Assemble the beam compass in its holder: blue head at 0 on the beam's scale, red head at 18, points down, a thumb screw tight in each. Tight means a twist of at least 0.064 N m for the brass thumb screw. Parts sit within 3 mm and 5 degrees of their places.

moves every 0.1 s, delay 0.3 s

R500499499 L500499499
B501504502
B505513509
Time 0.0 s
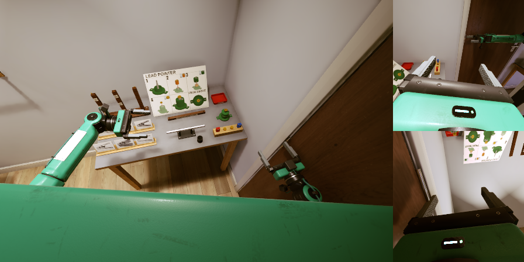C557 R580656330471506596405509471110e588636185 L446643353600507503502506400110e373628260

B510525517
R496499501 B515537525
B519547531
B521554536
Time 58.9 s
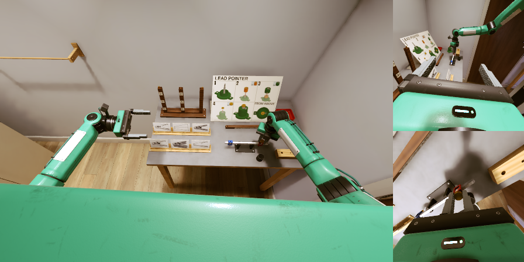C558 R592703362500600499583500445021e607629272 L446643352600507503502506400110e373628259

R500499500500554500500
R500500499500554500500e481508501
R500500499500552499500
R500499499500544499500
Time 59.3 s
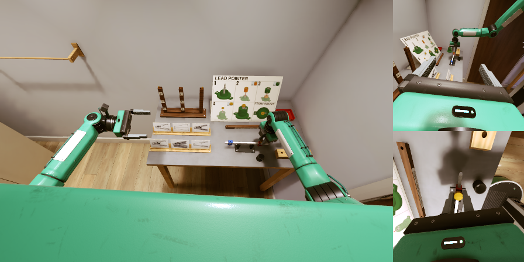C558 R592703362499600499506500400021e597636270 L446643352600507503502506400110e373628259

R500499499500533500500
R500499499501518500500
R501499499500506500500
R501499499500501500500
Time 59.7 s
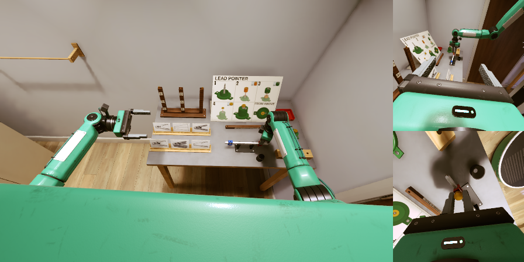C558 R592703362500600499444499417021e590639269 L446643352600507503502506400110e373628259

hold
R500499499500500500511
hold
hold
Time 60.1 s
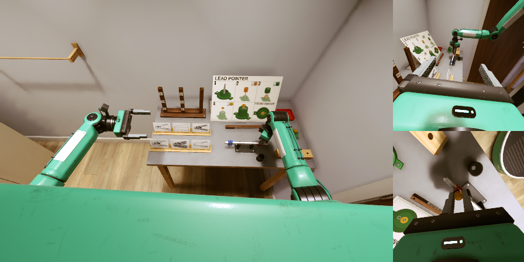C558 R592703362500600500439500420021e590639269 L446643352600507503502506400110e373628259

hold
R500500499500498500500
R500500499500487500500
R501499499501474500500
R501498499501461500500
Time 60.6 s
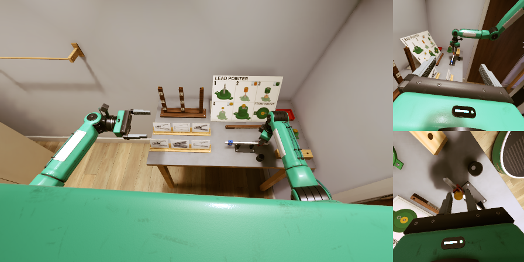C558 R592703362500600499440499420032e590639269 L446643352600507503502506400110e373628259

R500499499500451500500e521490505
R501499499500447500500
R501499499500446501500
R500499499499446501500
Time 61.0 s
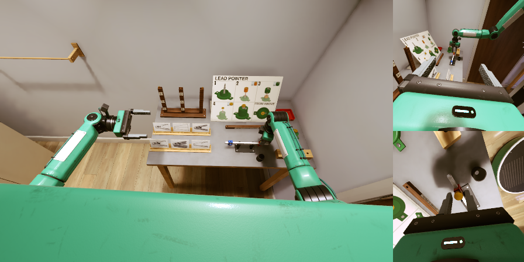C558 R592703362500600500481500402032e596637269 L446643352600507503502506400110e373628259

R500499499499446500500
R501499500500446500500
R501499499500446501500
R500498499500445501500
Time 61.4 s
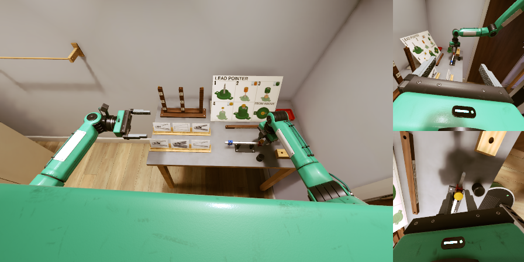C558 R592703362500600499558499418032e604632271 L446643352600507503502506400110e373628259

R500498499500445501500
R500499499500446500500e513486508
R501499499500446500500
R501499499500446500500
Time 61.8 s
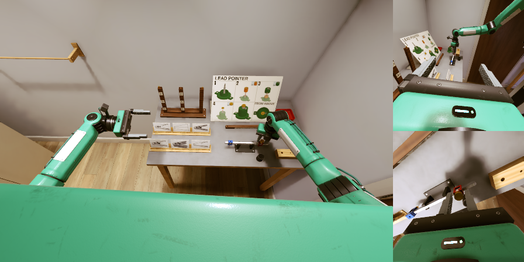C558 R592703362500600500599500487032e610627273 L446643352600507503502506400110e373628259

R500499499500446501500
R500499499500446501500
R500499499500445500500
R500499499500445500500
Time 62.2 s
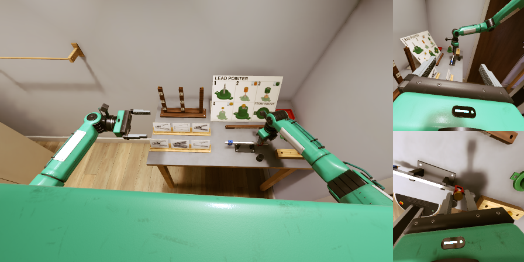C558 R592703362501600500578500563032e615622275 L446643352600507503502506400110e373628259

R501498499500446500500
R500499499500446500500
R499499500500446501500
R500499499500446501500
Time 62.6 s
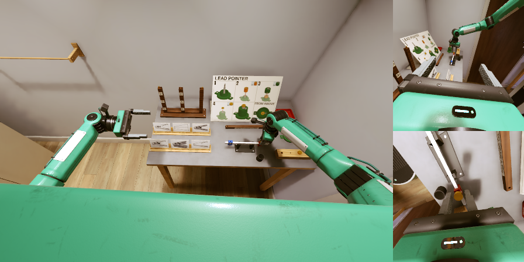C558 R592703362500600500517500599032e618618277 L446643352600507503502506400110e373628259

R501498499501447500500
R500499499501455500500
R500499499500467500500
R500499499500482500500
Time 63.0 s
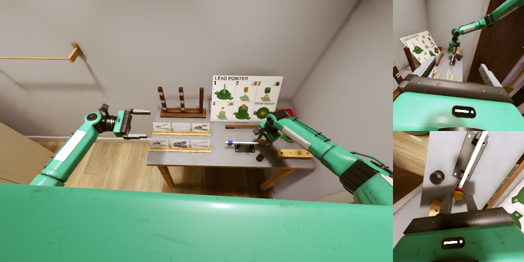C558 R592703362500600500433500574032e621614280 L446643352600507503502506400110e373628259

hold
hold
R500499499500500500469
hold
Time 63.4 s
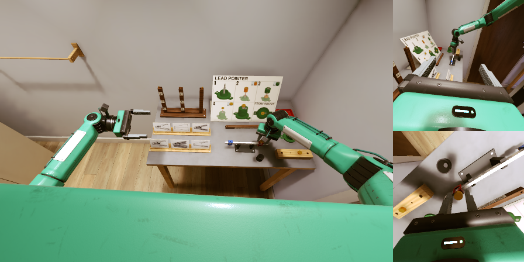C558 R592703362500600500409500541032e621612281 L446643352600507503502506400110e373628259

hold
hold
R500499499500503500500
R500499499500513500500
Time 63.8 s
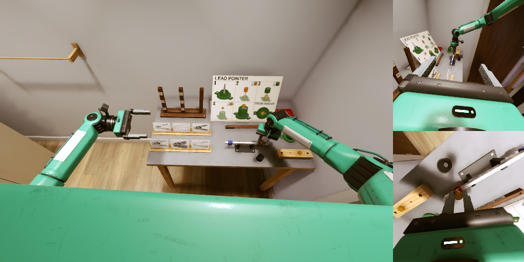C558 R592703362500600500409500541021e621612281 L446643352600507503502506400110e373628259

R500499499500525500500
R500499499500539500500e497504499
R500499499500549500500
R500499499500553500500
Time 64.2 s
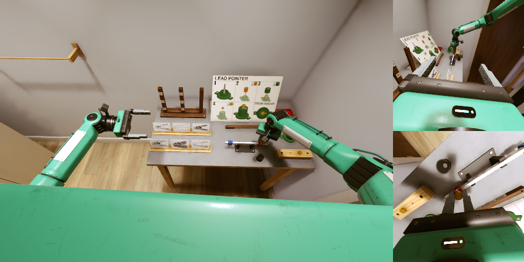C558 R592703362500600500415500553021e621613280 L446643352600507503502506400110e373628259

R500499499500554500500
R500499499500555500500
R500499499500555500500
R500500499500554499500
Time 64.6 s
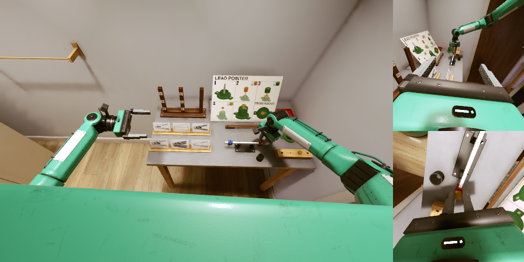C558 R592703362500600500462500592021e620615279 L446643352600507503502506400110e373628259

R500499499500554499500
R500499499500555500500
R500499499500554500500
R500500499500554500500
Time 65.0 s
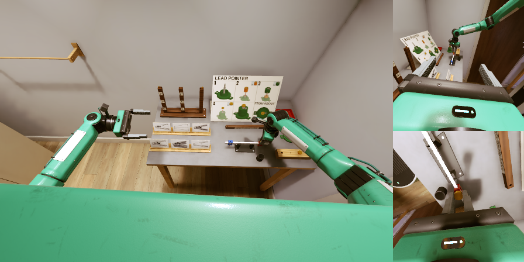C558 R592703362500600500550500587021e616621276 L446643352600507503502506400110e373628259

R500499499501554500500
R500499499501555499500e489509497
R500499499500555500500
R500500499500554500500
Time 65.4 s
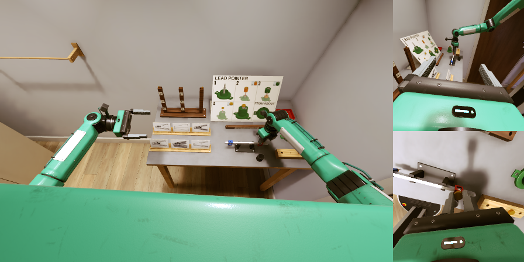C558 R592703362500600499597500523021e612626273 L446643352600507503502506400110e373628259

R500500499500554500500
R500499499500554500500
R500499499500554500500
R500500499500554499500
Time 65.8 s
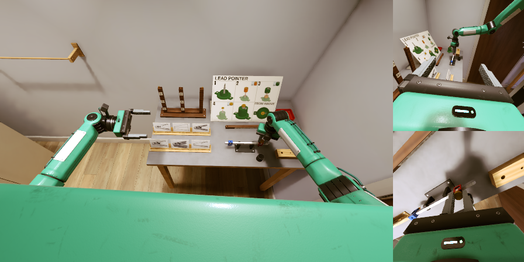C558 R592703362500600500588500453021e608629272 L446643352600507503502506400110e373628259

R500500500500555499500
R500499499500555500500e482509499
R500500499501552500500
R500500499501544499500
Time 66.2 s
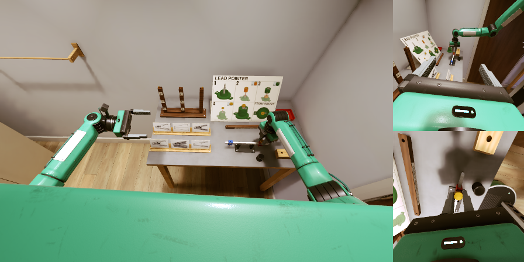C558 R592703362500600499517499401021e598636270 L446643352600507503502506400110e373628259

R500499499500533500500
R500500499500518500500
hold
hold
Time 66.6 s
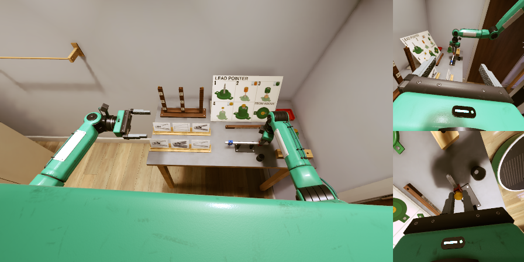C558 R592703362500600500448500415021e591639269 L446643352600507503502506400110e373628259

R500499499500500500500
R500499499500500500510
hold
hold
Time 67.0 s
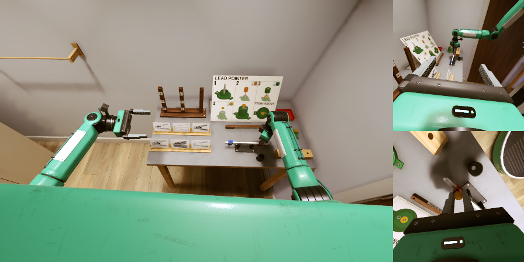C558 R592703362500600500440500420021e590639269 L446643352600507503502506400110e373628259

hold
R501500499500494500500
R501500499500483500500
R501499499500469500500
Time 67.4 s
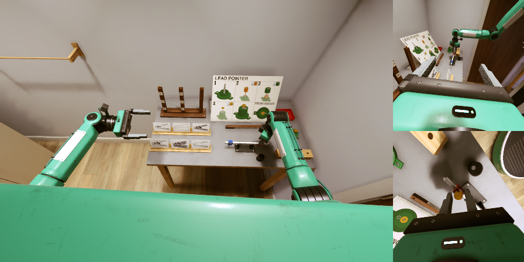C558 R592703362500600500440500420031e590639269 L446643352600507503502506400110e373628259

R500498500500456501500e519490504
R500499500500449501500
R501499499500446500500
R500499499500446500500
